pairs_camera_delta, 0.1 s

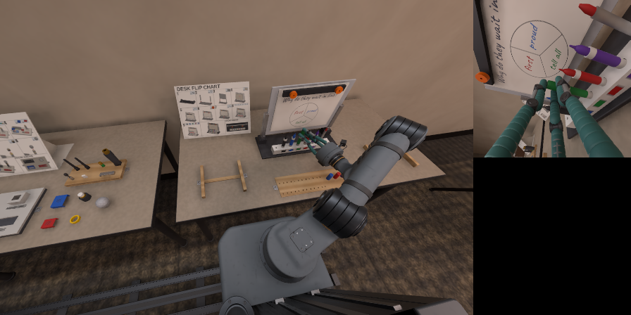R 349 -127 840, -44 -67 60, 80 2 61, 23. Base. Camera 734, 0 -61 -79

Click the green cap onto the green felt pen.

position x=+0 y=+1 z=+1 rotation rx=-0.1 ry=-0.1 rz=+0.1 grip=-23
